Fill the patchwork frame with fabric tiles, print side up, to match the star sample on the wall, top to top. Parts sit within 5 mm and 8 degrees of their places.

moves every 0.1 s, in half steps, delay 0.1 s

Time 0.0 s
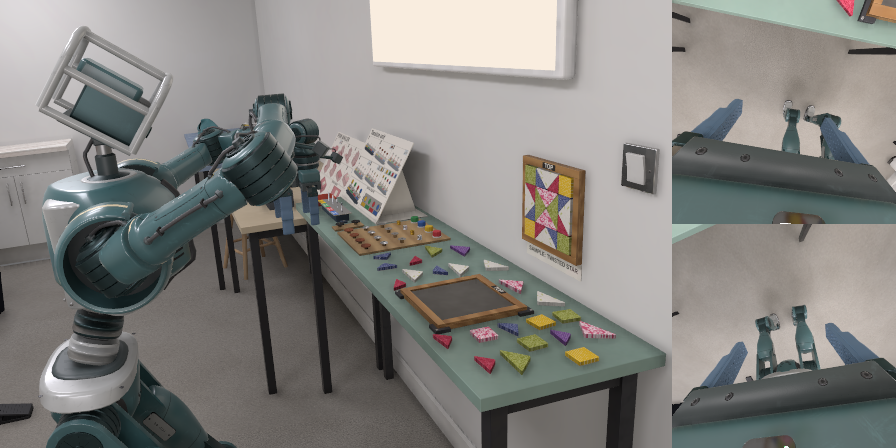C517 R470590540500600500522500402110e472546465 L478613630500600500521500402110e413569666

hold
B503500500
B511501501
B522501503
B532502504
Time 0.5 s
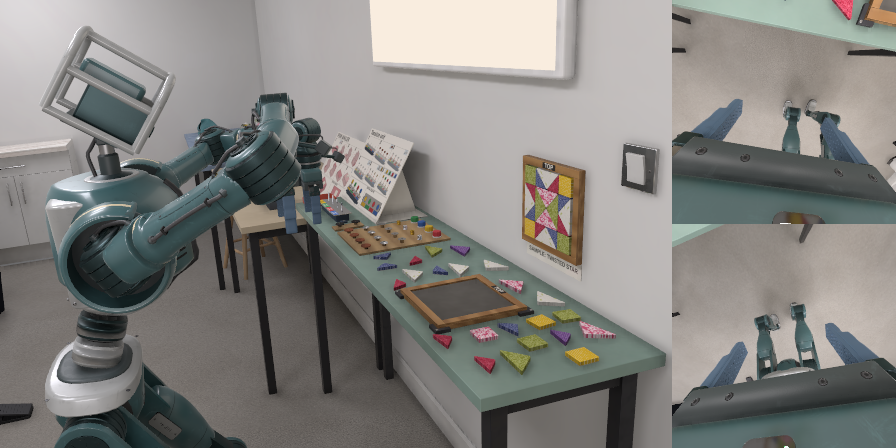C517 R472590541500600500522500402110e474546466 L480613631501600500521500402110e415569667

B541502505
B549503506
B556503506
B561504507
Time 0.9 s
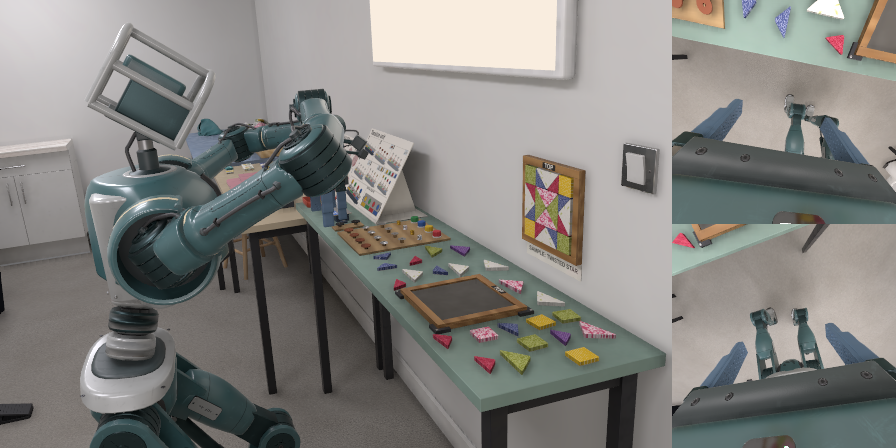C517 R491590547500600500523500403110e492546472 L498613638501600500523500403110e429569672

B564504508
B565504508
B564504507
B562504507
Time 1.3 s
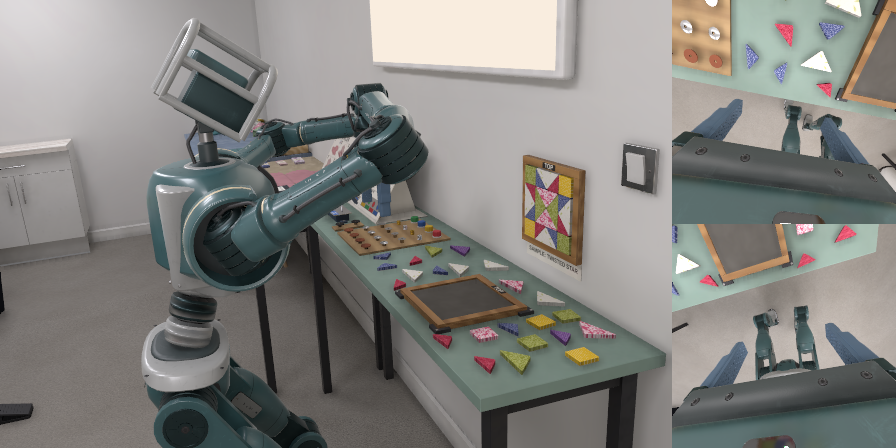C517 R516590557500600500525500403110e520546482 L520613647500600500525500403110e453569681

B558503507
B553503506
B545503505
B536502504
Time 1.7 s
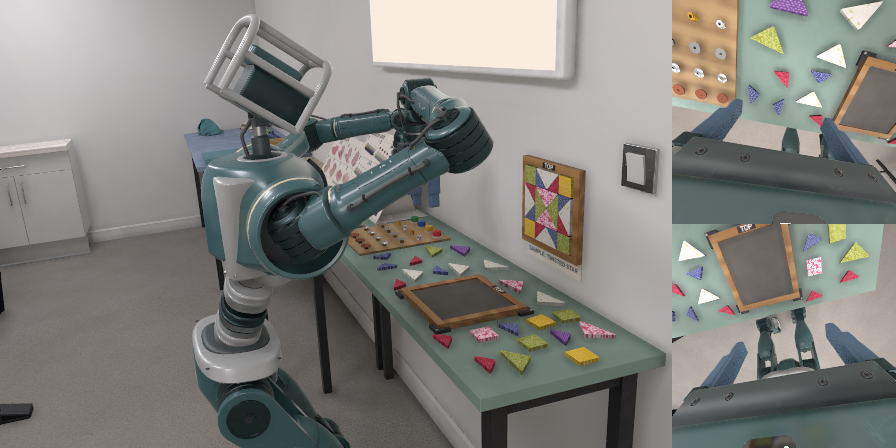C517 R543590568500600500528500404110e547546492 L545614658500600500527500404110e476569689

B527501503
B517501502
B507501501
hold
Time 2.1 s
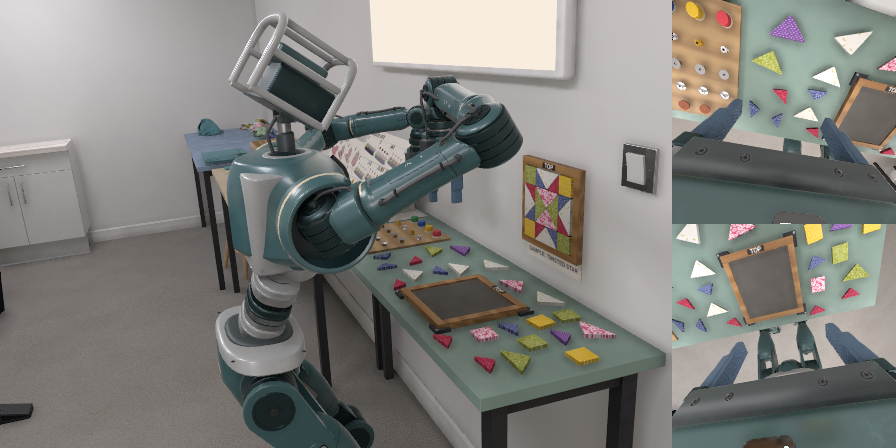C517 R553590572500600500528500404110e559546497 L555614662500600500528500404110e487569694

hold
hold
hold
hold
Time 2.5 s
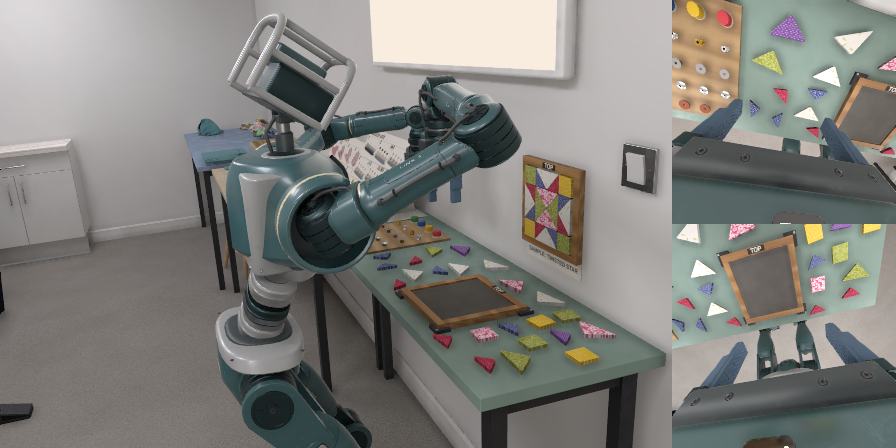C517 R552590572500600500528500404110e559546497 L554613662500600500528500404110e486569694

hold
R500500500500500500460 L500500500500500500460
R500500500500500500460 L500500500500500500460
R500500500500500500460 L500500500500500500460
R500500500500500500460 L500500500500500500460
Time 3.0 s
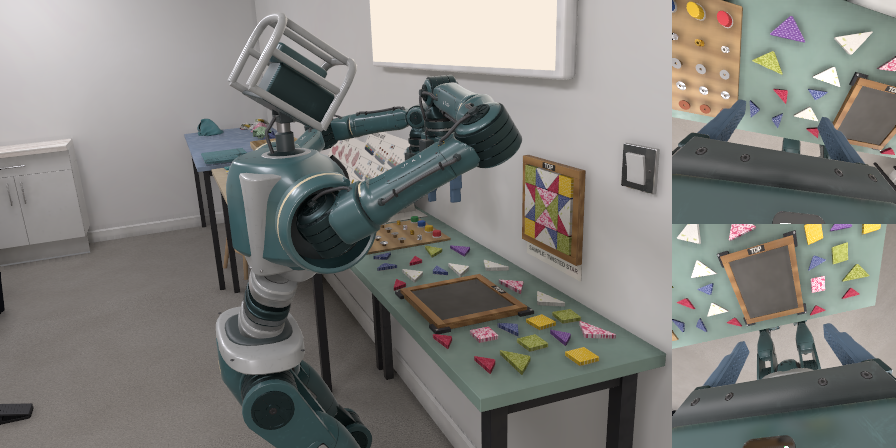C517 R552590572500600500528500404101e560546497 L554613662500600500528500404097e487569694

R500500500500500500462 L500500500500500500464
hold
hold
hold
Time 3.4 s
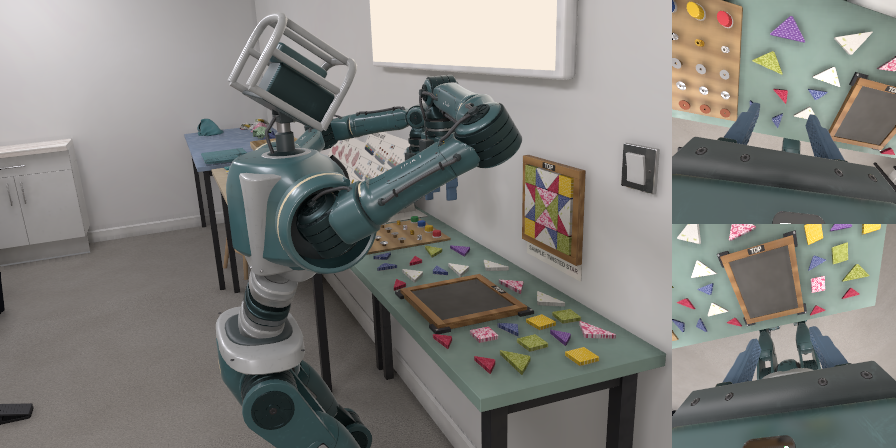C517 R552590572500600500528500404065e560546497 L554613662500600500528500404061e487569694

hold
hold
hold
R503504499 L499504497500504500500
R510512497 L496510492500512500500
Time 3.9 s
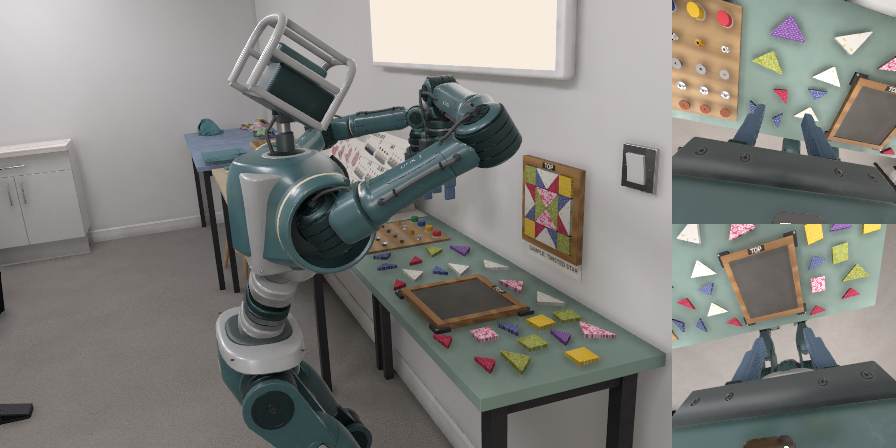C517 R552590572500600500528500404054e560546497 L554614662500600500528500404052e487569694

R525532490500498500500 L492526480500532500500
R538550484 L488544468500552500500
R553568479500496500500 L483560455500570500500
R562578476500496500500 L481568448500582500500
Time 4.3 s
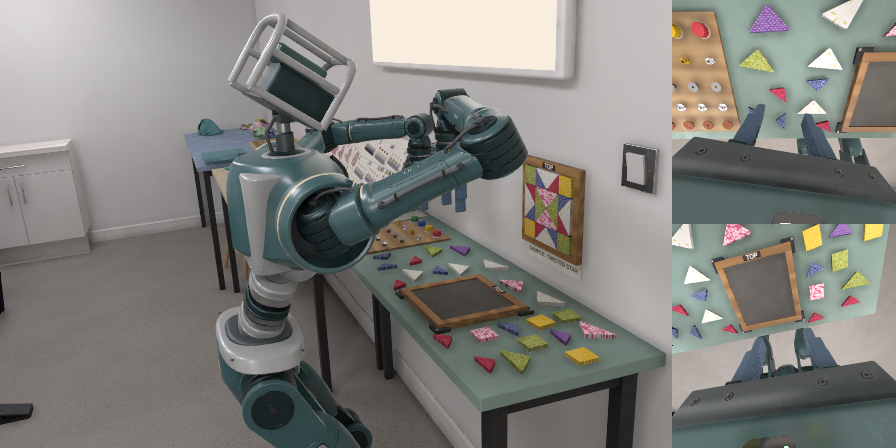C517 R559598570500600500530500405054e561551495 L552621657500600500498500400052e487572694

R565584475500496500500e510546474 L480574445500588500500e514520497
R565586475500496500500e507542475 L479576443500590500500e517520496
R566586473500496500500 L479574443500590500500e524524492
R566586473500496500500 L480572445500588500500e524524492
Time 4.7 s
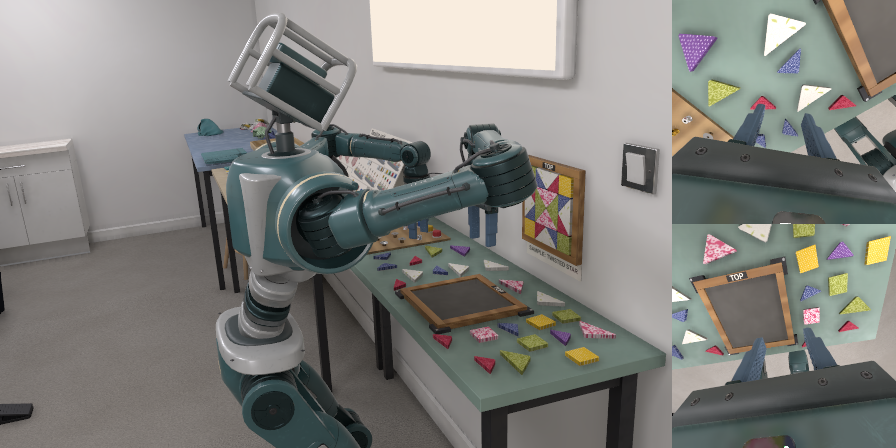C517 R572615565500600500533500405054e564561489 L548636646500600500442501418052e490577694

R567584474501496498500 L481562453500576500500
R565584475501496498500 L484548462499560502500
R565584475501496498500 L489530477497538501500
R563582474500496500500 L495516490498518499500
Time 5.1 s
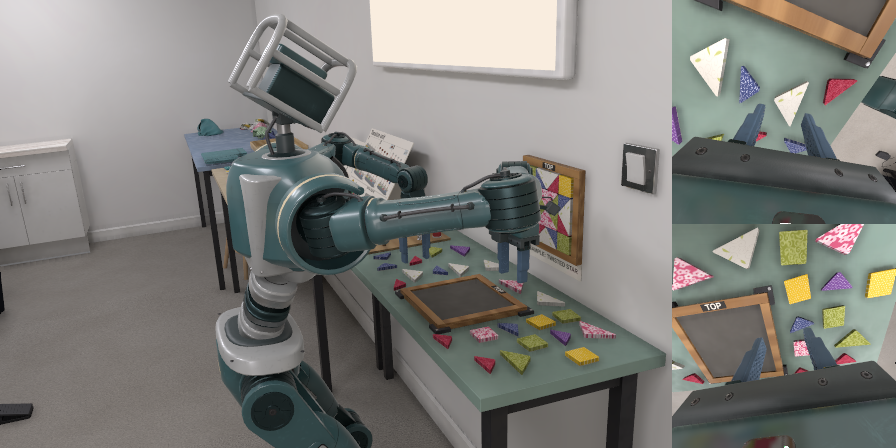C517 R588637558499600500536500407054e565572487 L544650635500600500406500467052e496582691

R555570478500496500500e505530504 L499506497500506500500
R545556483e504522506
R527534491501498498500e502512505 L500500500
R512518496
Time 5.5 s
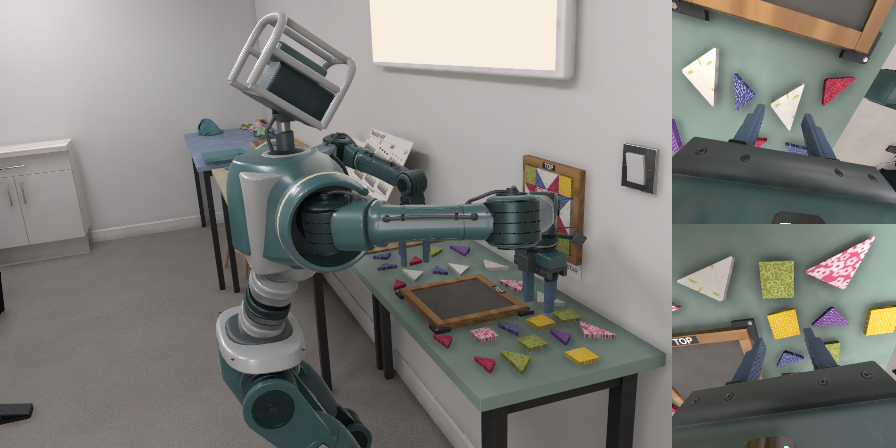C517 R599651554499600500538500408054e567579487 L544652634500600500404500472052e497582691

hold
R503500499
hold
R500500500
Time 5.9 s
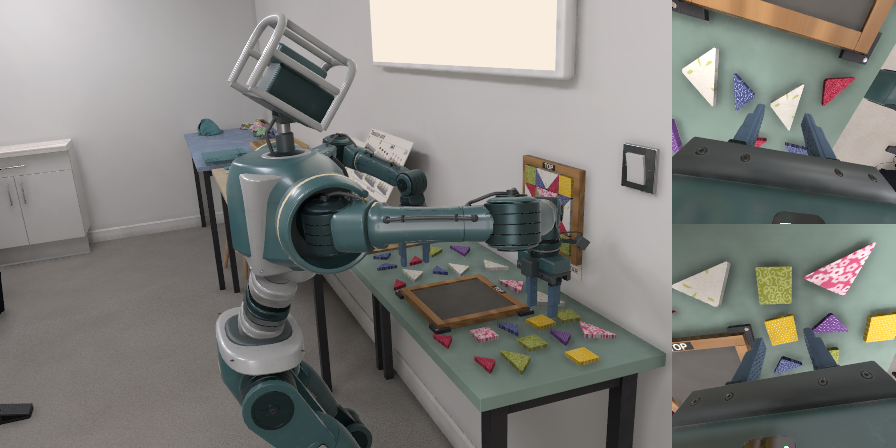C517 R600652553500600500539500408054e567580488 L544651634500600500404500472052e496583691

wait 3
R499506502
R499512504
R499518504
R499520504
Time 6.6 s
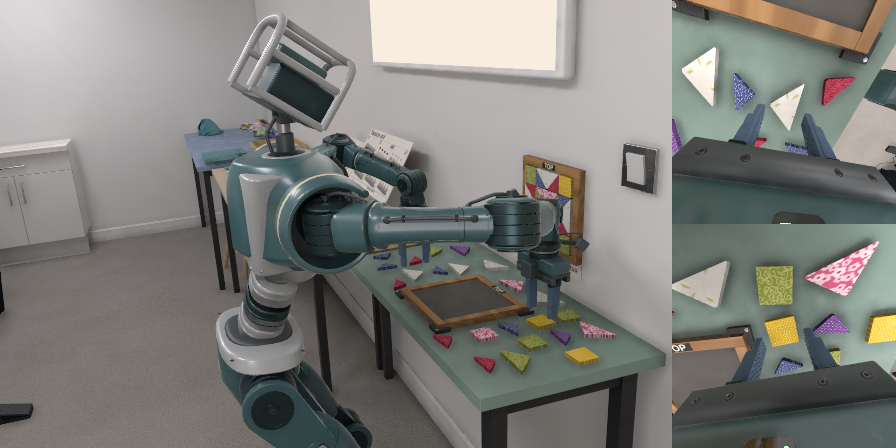C517 R600653554500600500539500408054e567581488 L544652634500600500404500472052e496583691

R499520502
R500518500
R500512500
R500508500498498499481
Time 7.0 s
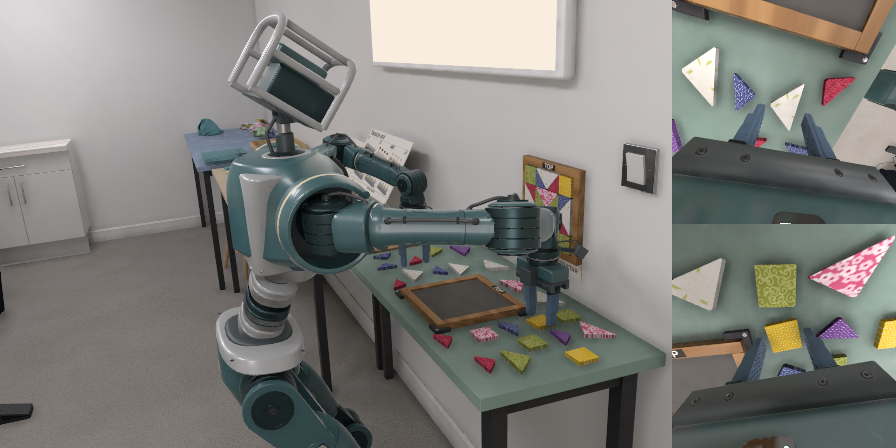C517 R600657554500600500539500408054e567583489 L544652634500600500404500472052e496583691

hold
R500500500500500500500
hold
R500498500
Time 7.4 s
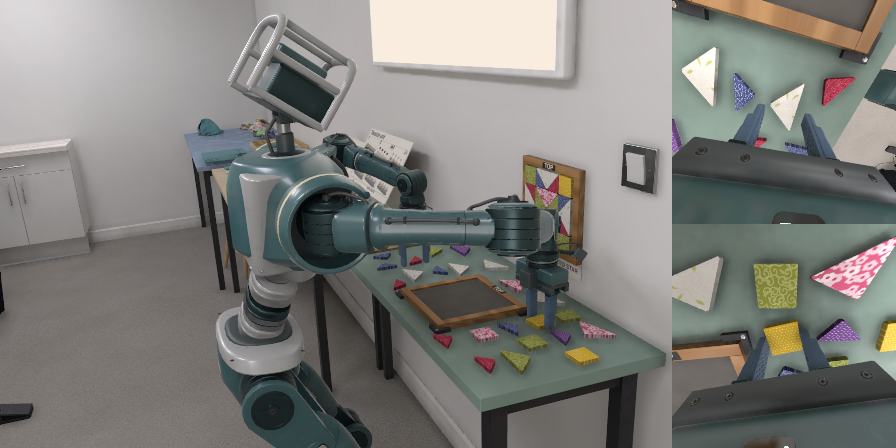C517 R600659554500600499540500408043e567583489 L544652634500600500404500472052e496583691

R500486500
R500472500
R498458506
R493450514
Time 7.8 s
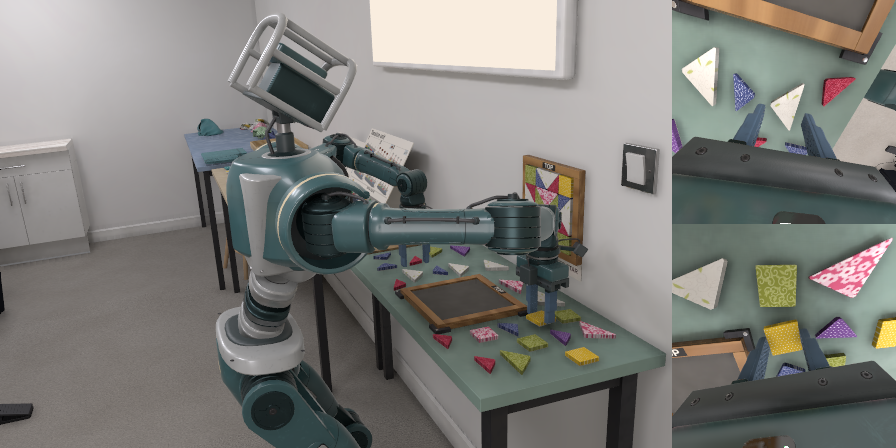C517 R600656554500600500539500408043e567582489 L544652634500600500404500472052e496583691

R482454538500502500500
R471466562500504500500
R462482584500506500500
R454494600500506500500
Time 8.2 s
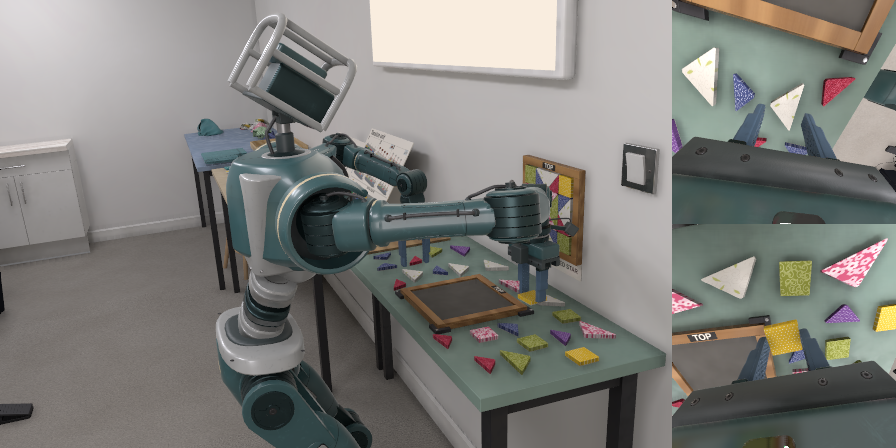C517 R596646562500600500538500408043e568578493 L543651634500600500404500472052e496583691

R449504607500506500500e511500590
R449510607502508501500e505498594
R450516605502508501500e499504594
R453518602501506498500e493512593
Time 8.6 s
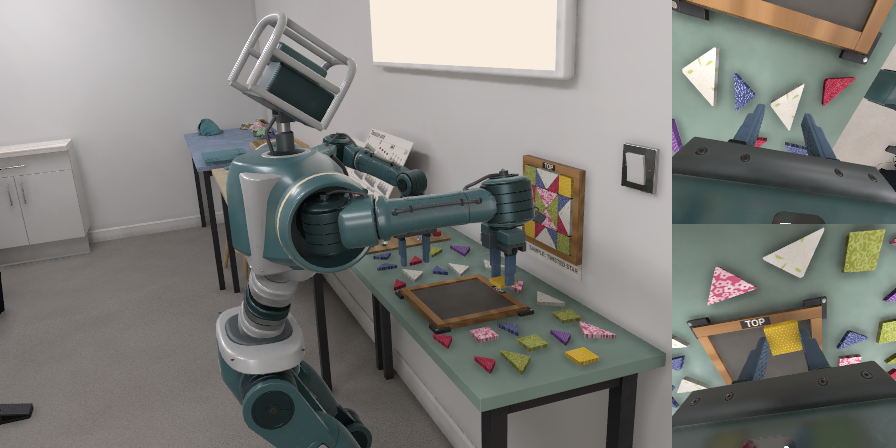C517 R587646582500600499534500406043e571577513 L544651634500600500404500472052e497583691

R458520589501504498500
R466520573502504501500
R479516545
R490510522
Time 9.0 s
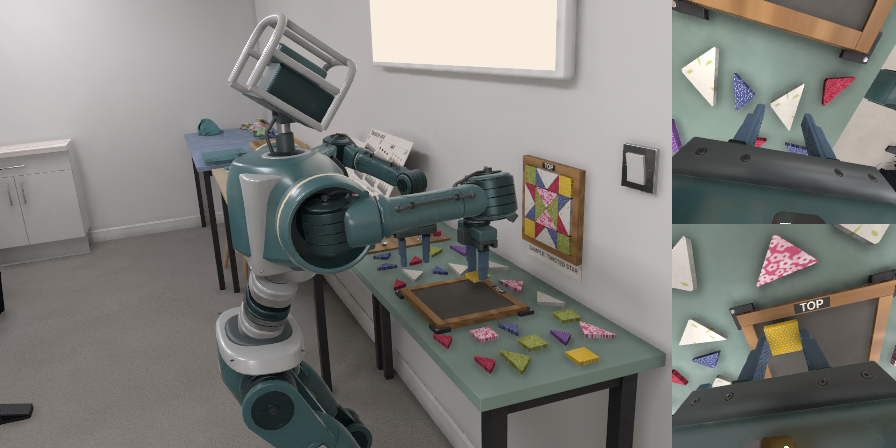C517 R576651605500600500529500404043e568581531 L543651634500600500404500472052e496583691

R498504506501502498500
R499502502
hold
hold
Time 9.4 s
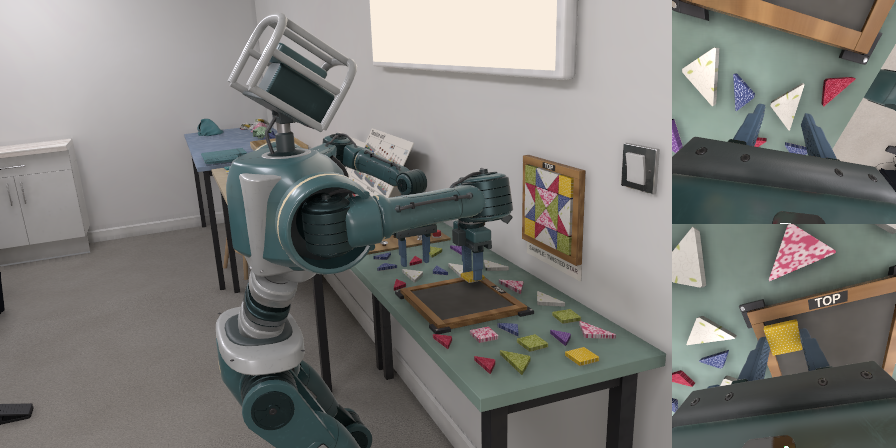C517 R574652608500600500528500404043e568582534 L544651634500600500404500472052e496583691

hold
L500506500
R501502498 L498514499
R500512500 L498520499500502500500
R497520501 L500522500
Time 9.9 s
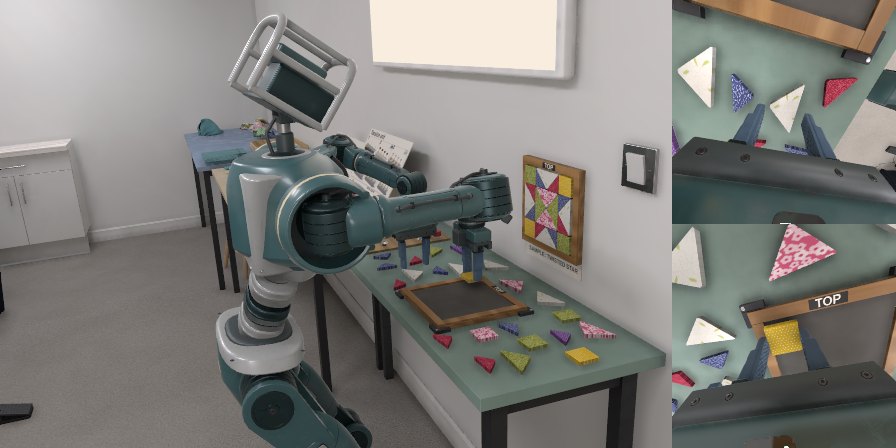C517 R574652608500600500528500404043e568582534 L543653634500600500404500472052e497584691

R499518502 L502522501
R503508503 L500518500
R503502503 L500512500
R499500502500500500510 L500508500500500500481
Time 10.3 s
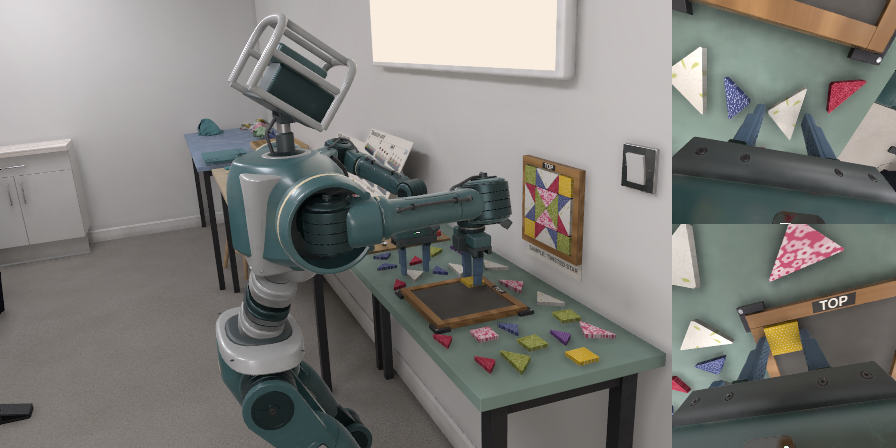C517 R574656608500600500528500404043e567584535 L543658634500600500404500473052e497586691

R500500500500500500506
hold
hold
R500498500 L500498500
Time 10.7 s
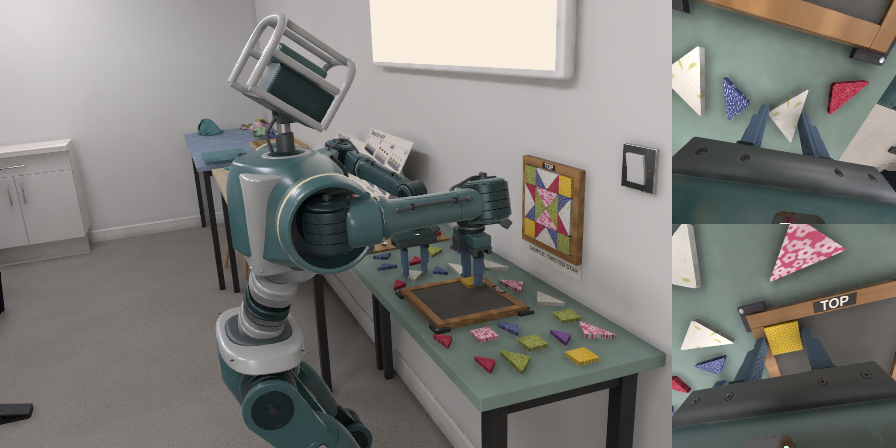C517 R574656609500600500528500404049e567584535 L543659634500600500404500473041e497586691

R500490500 L500486500
R501478498500500500540 L500472500500500500490
R506466496500500500540 L500458494
R514462492501498498540 L503450482
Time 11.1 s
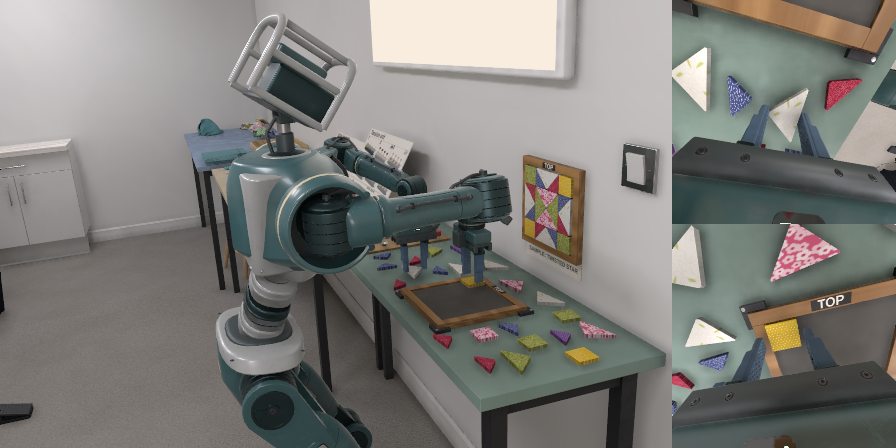C517 R575652608500600500528500404058e567583535 L543654634500600500404500473041e497585691

R534466478503494493500 L504456455500500500500
R559474462506490489500 L507466424e558480464
R582488447507488488500 L509484395e584488442
R596500438508486484500 L510498376e595498422
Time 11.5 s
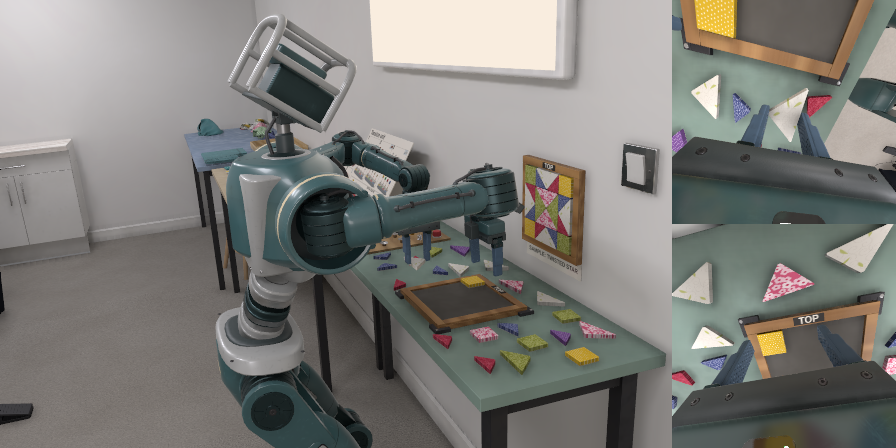C517 R585646602506600504533501406093e569578528 L545646621500600500404500472041e504581687

R600514433507486481500 L510512369e594508409
R597524434507486481500 L510518371e584514401
R585528444506488483500 L510520388
R568530455504490484500 L508522411
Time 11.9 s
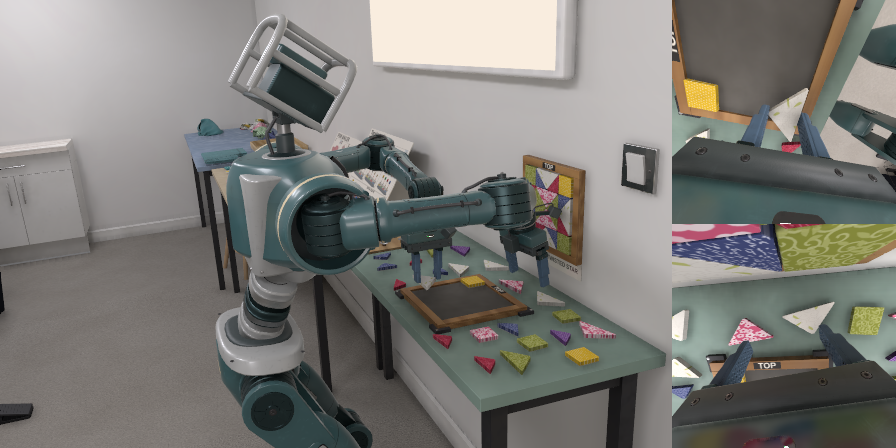C517 R604648590517598510543501410093e571580514 L547648596500600501404500472041e524582667

R542524473502494490500 L504520444
R522516487501498496500 L501514475
R508508496501500498500 L501508492
R501504498 L501502498
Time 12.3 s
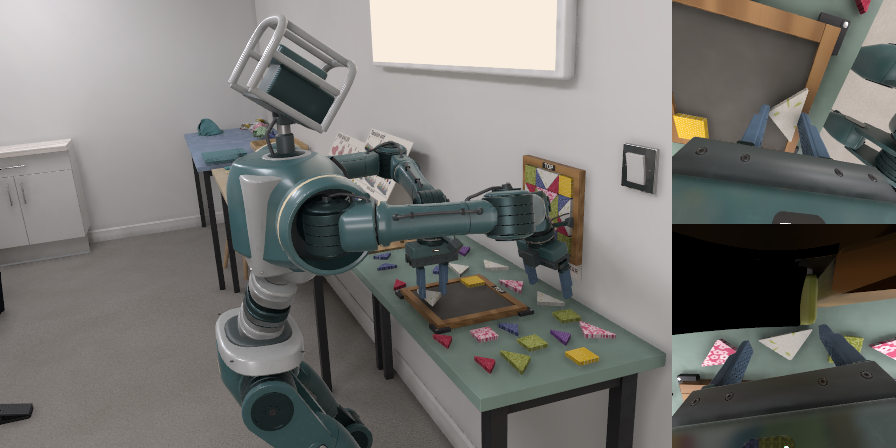C517 R614653583524596513547500412093e571583509 L548652582500600500404500472041e531585655

hold
R500500500
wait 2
L502502501
L504506500
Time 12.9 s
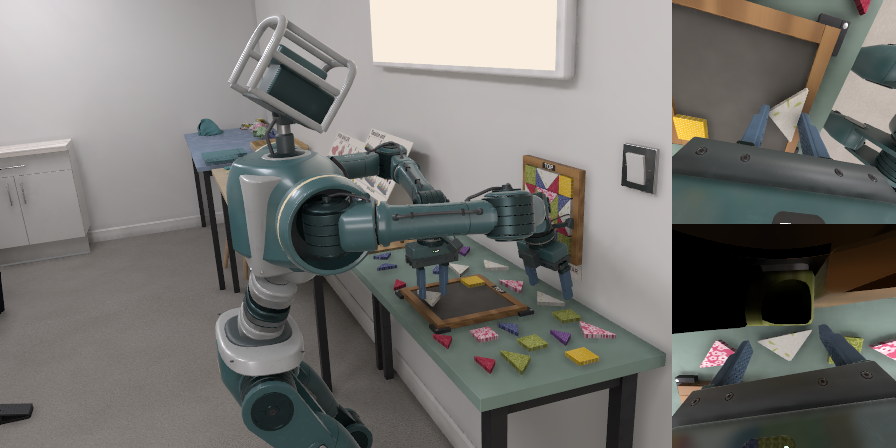C517 R615654583524596513547500412093e571583509 L548652582500600500404500473041e531585654

R500508500 L504514500501502498500
R499516502 L500518500
R499520502 L498514499500500500500
R500518500 L498506499
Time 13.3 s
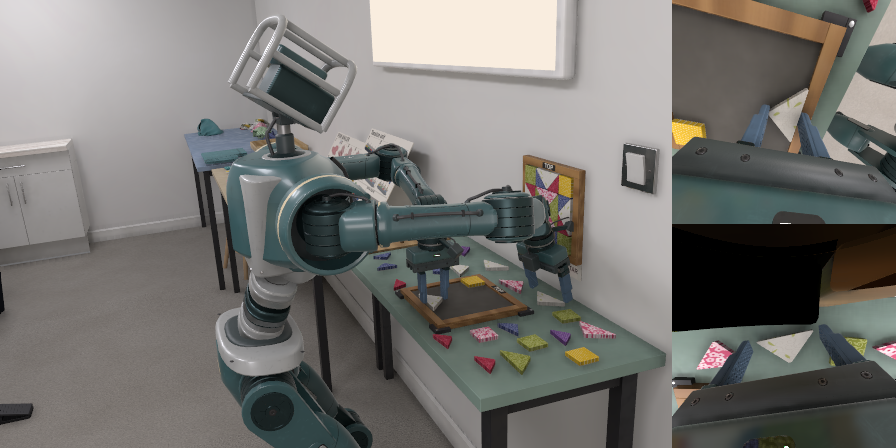C517 R614656583524596513547500412093e571584509 L548655582501600500404501473041e532587654

R500514500 L498502499
R500508500500500500481 L498502499500500500510
R500504500 L498502499500500500506
L500500500
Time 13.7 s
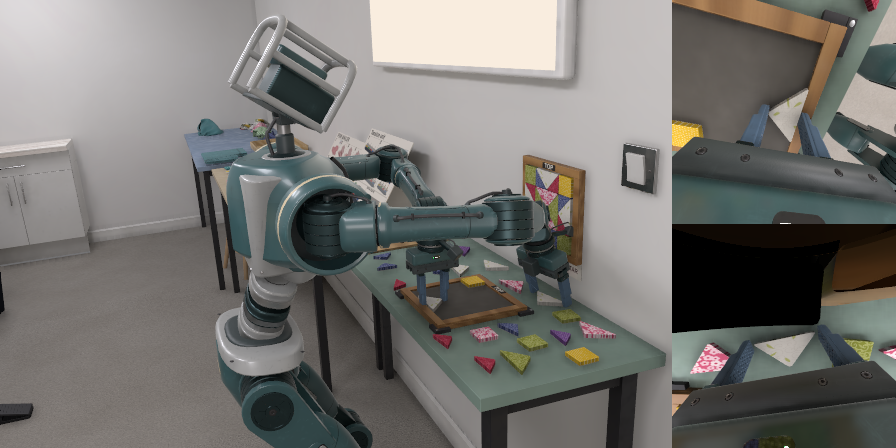C517 R614659583524596513547500412086e571586509 L548656582501600500404501473046e532587654

hold
R500498500 L500498500
R500486500 L500490500
R498472499 L499478502500500500492
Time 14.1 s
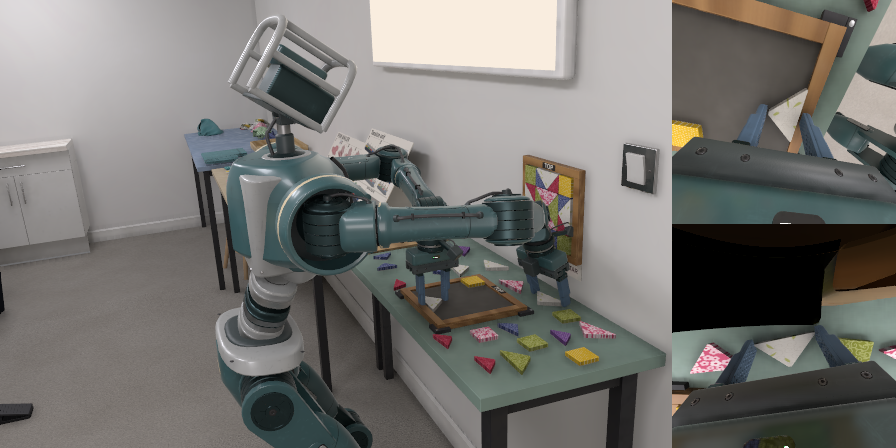C517 R614658583524596513547500412083e571586509 L548655582500600500404501473047e532587654

R494456498499504502500 L497466507500496500500
R489446496500514504500 L496460516500490500500
R469452491500536506500e497460490 L487466540500476500500
R449466483500558511500 L479476567500460500500
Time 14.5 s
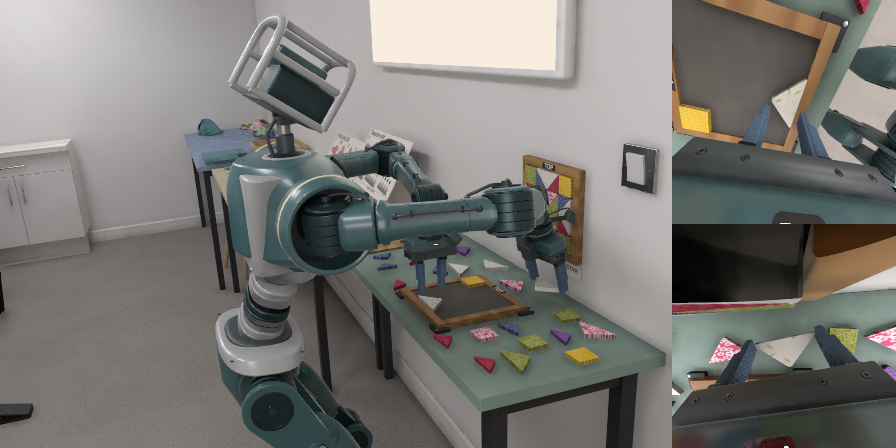C517 R612649582523597511539501408083e571581508 L547648585501600500405501467039e531584656

R430482476500578513500 L472486592500446500500
R415496470498594512500 L466496607500434500500e426490594
R412504467495602507500 L464500615500430500500
R410510466494602504500 L462500614500430500500
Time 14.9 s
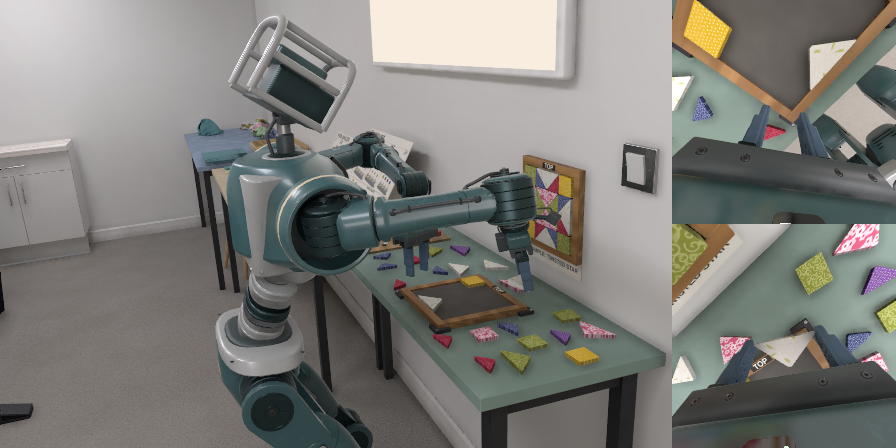C517 R596646576518598497477501403083e570576506 L540646606501600500429501430039e519581674

R409514468492602499500e501490509 L463506616500430500500
R413520470491600497500e502494518 L463512616501430503500
R424524474491588495500 L464518615501430503500
R438524477492570493500 L465524611502432501500
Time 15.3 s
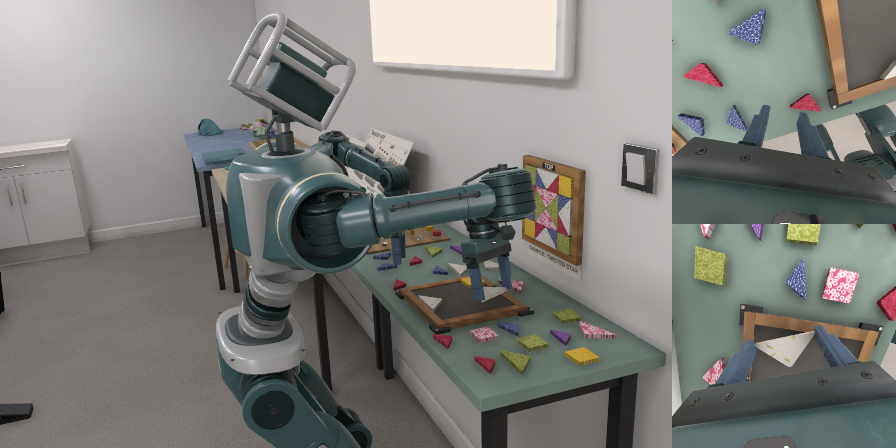C517 R577649569511597480416498445083e570574507 L532647632501600500475500403039e494581692

R461516485494544493500 L471526596500440500500
R481510495497522497500 L475524578500452500500
R494506498498508499500 L486520550502470501500
L493514523502486501500
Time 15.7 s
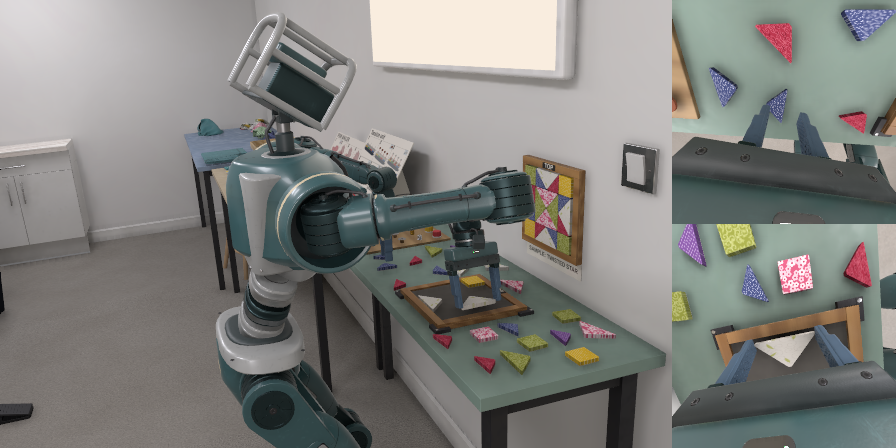C517 R569652567508596474404500471083e570576509 L526652651501600500517500401039e470584699

L497506507
hold
hold
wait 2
R497510501 L502508501
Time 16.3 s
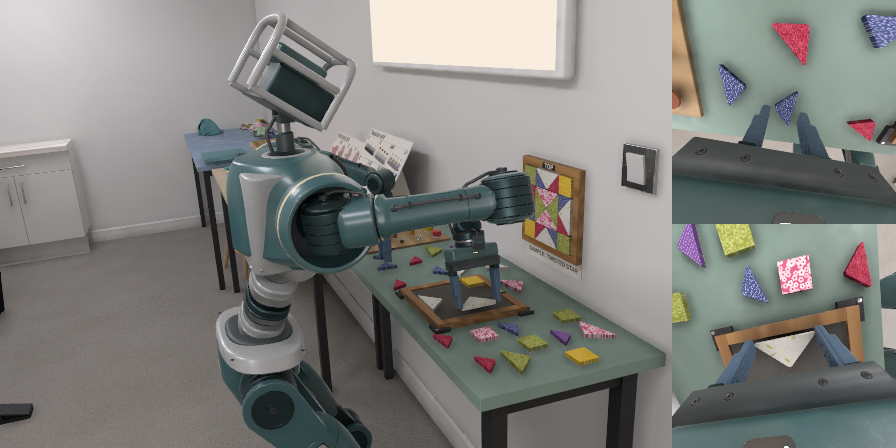C517 R569652566508596474404500471083e570576509 L525654653500600500520500402039e467585699

R498518499 L502518501
R501516498 L500520500
R503508497 L500518500
R501502498 L500514500
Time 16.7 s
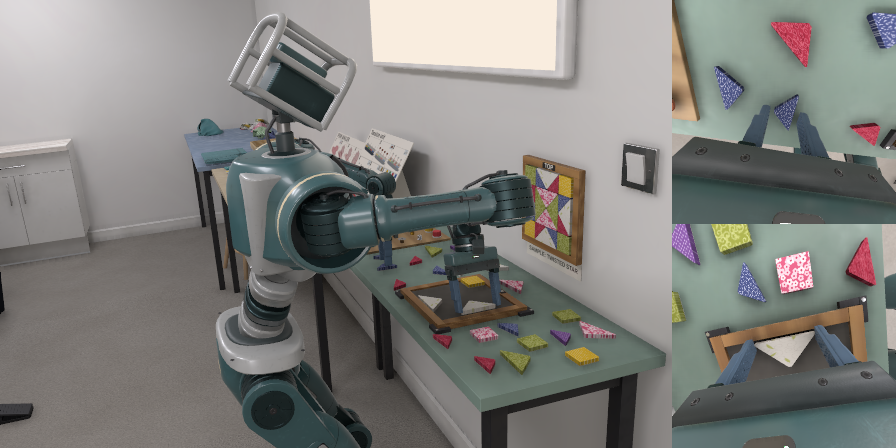C517 R569655566508596473404500471083e571578510 L525657653500600501520500402039e468586699

R500500500500500500510 L500508500498500499481
R500500500500500500506
hold
hold
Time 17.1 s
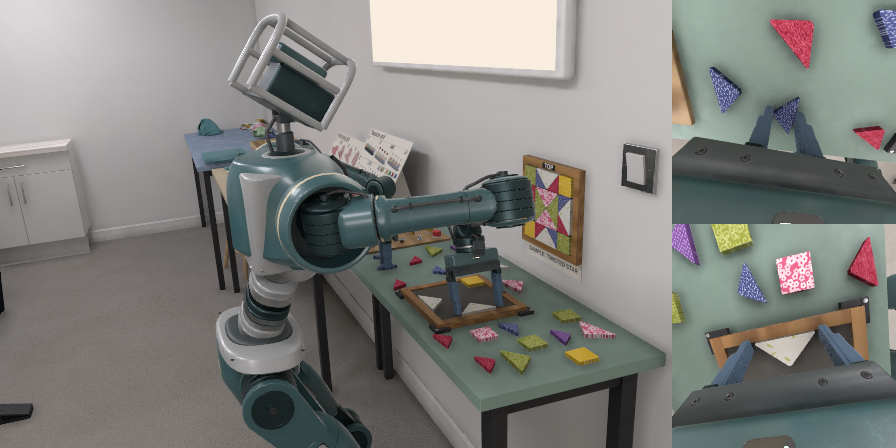C517 R569655566508596473404500471088e571578509 L525659653501600500520500402028e468586699

R500498500 L500498500
R500490500 L500488500
R500480500500500500466 L500472500502500501490
R504468495501496503500 L504458495502498501500
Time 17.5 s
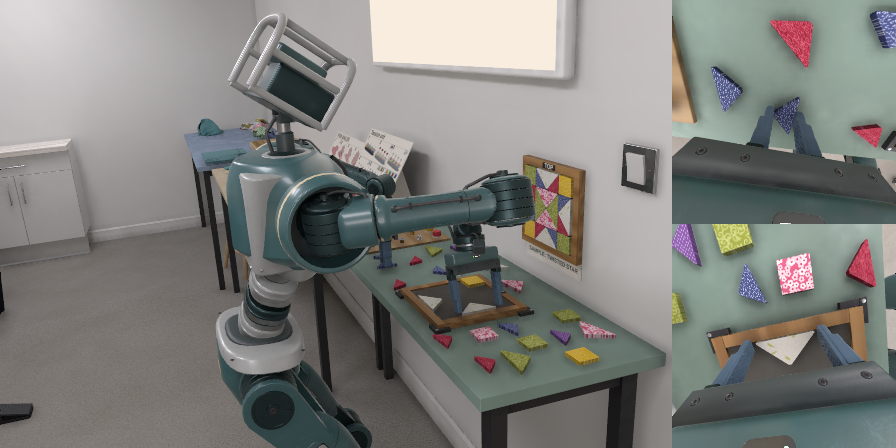C517 R569654566508596474404500471089e570577509 L525658653501600500520500402028e468586699

R509460486500488504500 L511450487500494500500
R526464465503470510500 L528456470499486502500
R544476444505450515500 L546466451499478502500
R559490422508432518500 L564482432500470500500
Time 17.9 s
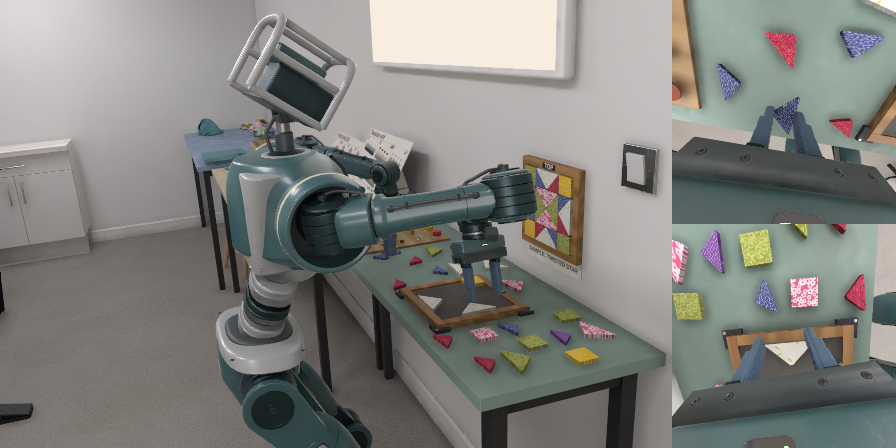C517 R574646561507597476411496455055e570573503 L530647648500600500528500404028e472584699

R568498410509420521500 L574494421501464498500
R570504409510416519500 L576500417500464500500e615484449
R570510411509416516500 L575502419500464500500
R568516410510416514500e466512432 L575502419501462498500
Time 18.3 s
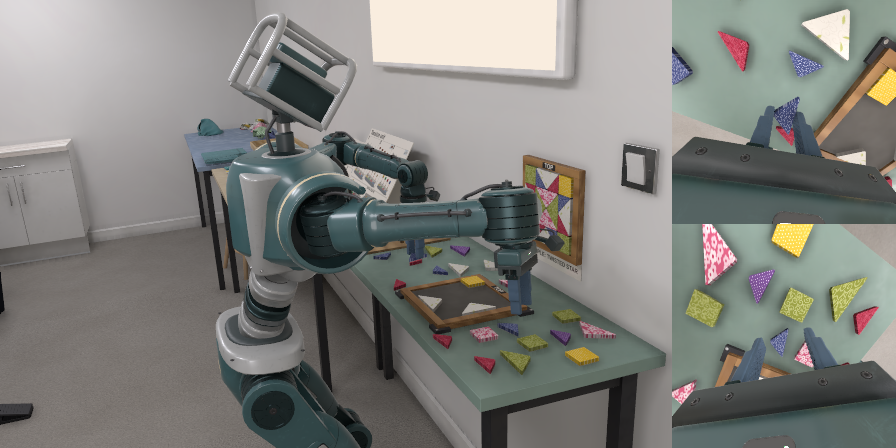C517 R589646541504599487453491412055e564575481 L546645631500600501552501415028e497582691

R568522410511416511500e468512443 L575506419499462497500
R562524414512422509500 L578512418499464497500
R555526427511432506500 L579518414499462497500
R541522447507448503500 L574520421501464498500
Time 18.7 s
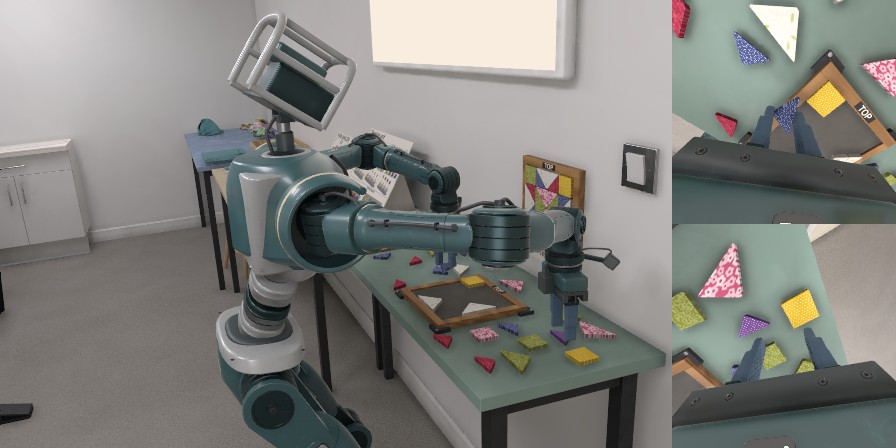C517 R603651522501600497511497401055e556578467 L563647613500600501574501433028e517582675

R522516470504470501500 L563522434500468500500
R509508486500486500500 L545518453498478499500
L527514474499488497500
L512510490
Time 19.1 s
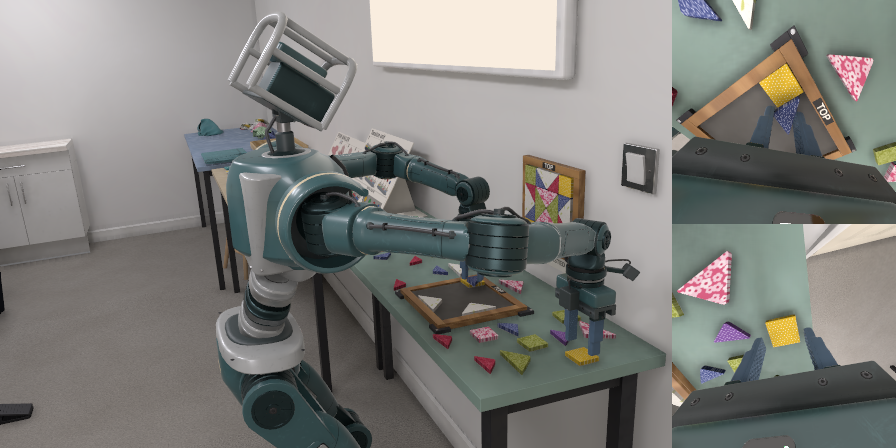C517 R608654516500600500531500405055e555581465 L575651599500600501587501450028e529586659

R499500502
L499500502500500500500
hold
hold
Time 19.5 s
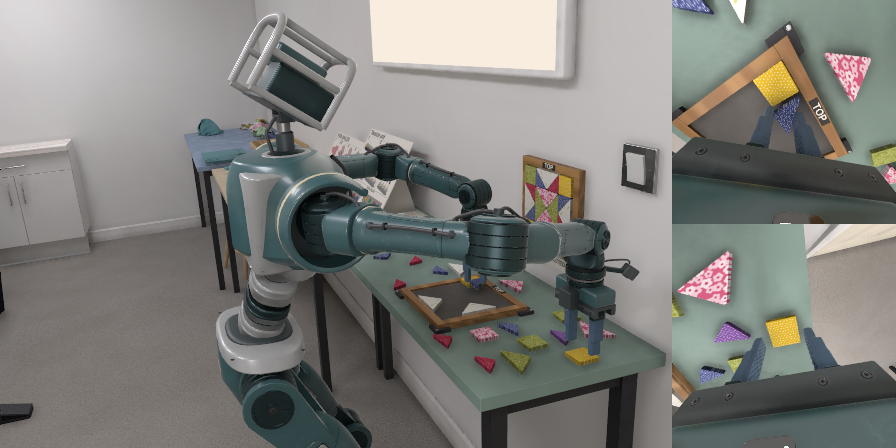C517 R608654516500600500531500405055e555581465 L576652599500600501587500451028e530587657

hold
L502502501
R500502500 L502504501500498500500
R502510501 L500510500e500498500
R502516501 L499512502
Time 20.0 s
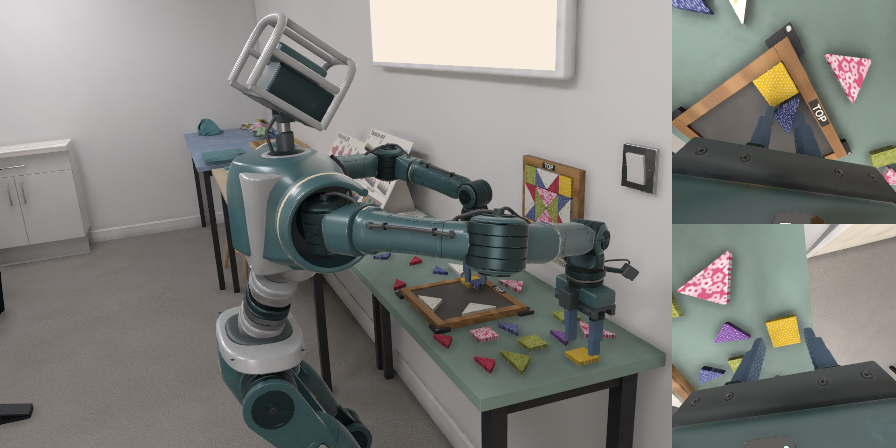C517 R608654516500600500531500405055e555581465 L576653599500600501588500452028e530587657

R500520500 L499508502
R500518500 L499506502
R500514500
R500508500500500500480 L500502500500500500510
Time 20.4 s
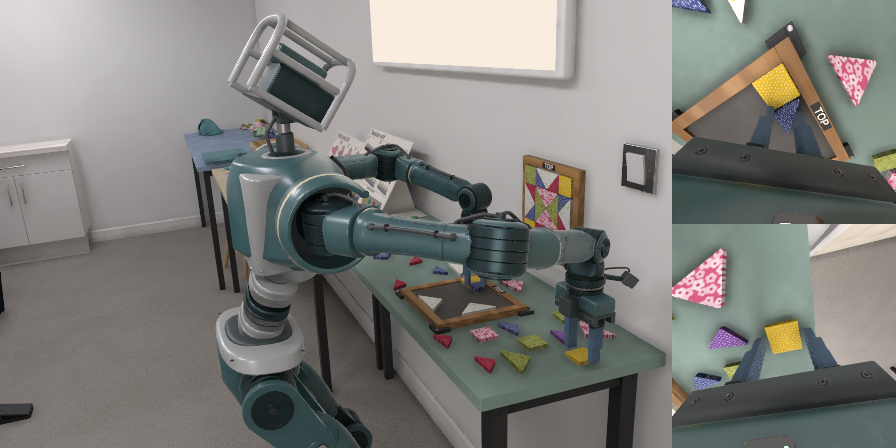C517 R608658517500600500531500405055e556583466 L576655599500600501588500452028e530587657

L500500500500500500506
hold
hold
hold
